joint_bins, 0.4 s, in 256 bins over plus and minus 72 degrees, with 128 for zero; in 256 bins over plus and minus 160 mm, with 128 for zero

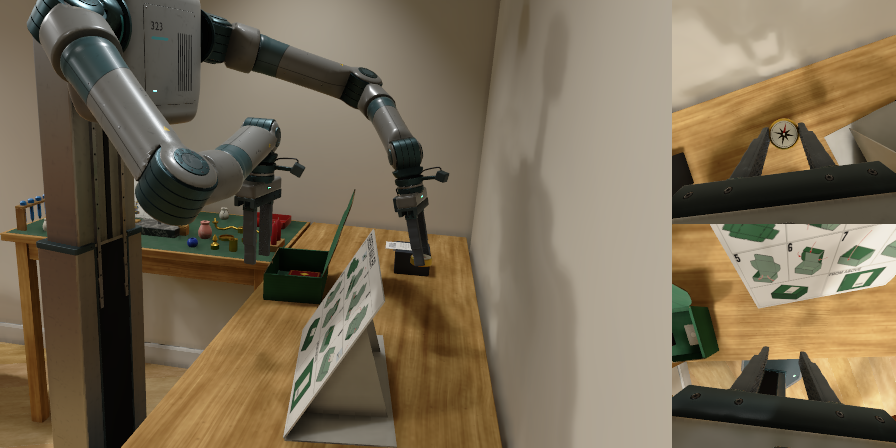R joints 53 23 -86 127 56 -101 100, 370 -40 211, 0 0 -100, 0 -100 0, 56. L joints 74 37 -103 89 62 -60 62, 681 236 175, 25 0 -97, -1 -100 0, 52. Torso joints 915. Base. Camera 920 -1108 610, -32 91 -26, 94 34 6

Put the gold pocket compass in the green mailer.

128 128 128 128 128 128 128 111 135 137 126 163 124 120 128 84 128 128 128 128
